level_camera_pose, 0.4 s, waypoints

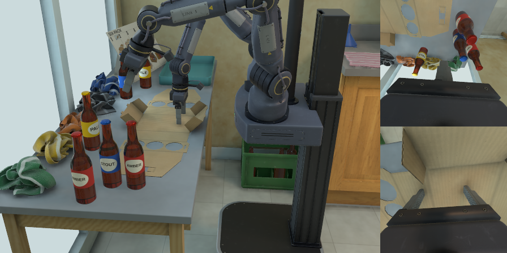R -49 705 1584, 0 100 0, -15 0 -99, 100. L -199 416 1155, -37 93 6, -15 0 -99, 0. Base. Camera 719, -1 43 90, 100 1 0
R488676646500600500485500401100 L450604539463593506485500401000 B500500500

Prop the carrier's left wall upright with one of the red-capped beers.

L451611528463593506485500401040
